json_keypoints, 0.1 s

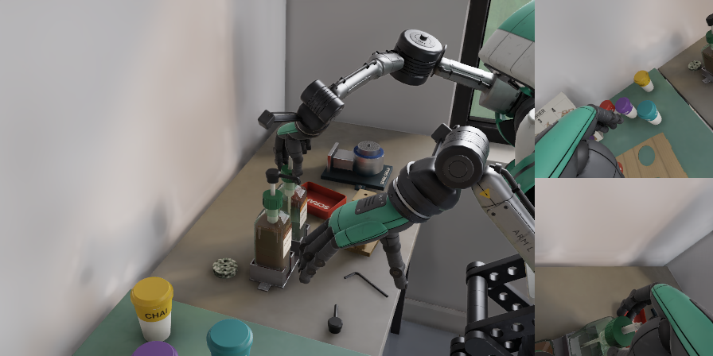R 565 34 194, 0 0 -100, 62 -79 0, 41, tips 15 19 124, 24 74 126, 6 74 125, -10 42 57, -22 41 52. L 362 474 316, 0 0 -100, -100 0 0, 96, tips 15 12 123, 21 -106 124, 4 -106 125, -13 -107 122, -28 -104 102. Base. Camera 294 1093 818, 25 -83 -51, -96 -29 0
{"right": {"points": [565.2, 33.6, 314.1, 546.0, 57.6, 194.2, 583.5, 10.0, 194.0], "thumb": [14.7, 18.7, 124.2], "index": [23.8, 74.2, 125.6], "middle": [6.3, 74.4, 125.4], "ring": [-9.9, 41.7, 56.6], "little": [-22.0, 41.1, 51.7]}, "left": {"points": [362.3, 474.5, 436.1, 304.1, 474.3, 316.2, 420.1, 474.2, 316.1], "thumb": [15.0, 12.0, 123.1], "index": [21.1, -105.7, 124.2], "middle": [4.0, -106.2, 125.3], "ring": [-12.6, -106.9, 121.5], "little": [-28.2, -104.4, 102.2]}, "base": [0.0, 0.0, 0.000]}

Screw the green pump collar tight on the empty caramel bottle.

{"right": {"points": [565.6, 32.7, 314.6, 536.3, 46.3, 194.8, 594.0, 19.7, 194.5], "thumb": [14.7, 17.8, 124.2], "index": [23.8, 76.2, 125.6], "middle": [6.2, 76.4, 125.4], "ring": [-10.0, 40.1, 62.2], "little": [-21.8, 40.1, 54.9]}, "left": {"points": [362.0, 473.7, 436.5, 303.9, 473.7, 316.5, 419.9, 473.6, 316.4]}}
